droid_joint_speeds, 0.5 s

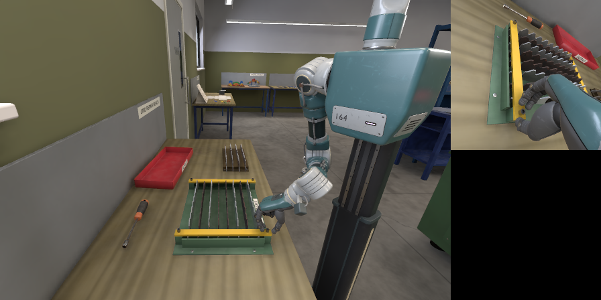R joints -24 4 -37 124 -50 -99 82, 270 -80 60, 0 -1 -100, 55 -83 1, 21, tips 15 29 124, 24 65 125, 6 65 125, -10 40 66, -21 39 60. Torso joints 878. Base. Camera 669 304 553, -47 -80 -38, -86 50 2

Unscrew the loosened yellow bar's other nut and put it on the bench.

[0.00, 0.02, 0.00, 0.01, 0.02, 0.02, -0.03, 0.92, 0.000, 0.012, 0.000, 0.000, -0.013, 0.000, 0.000, -0.019, 0.000, 0.000, 0.000, 0.000, 0.000, 0.000, 0.000, 0.000, 0.000, 0.000, 0.000]
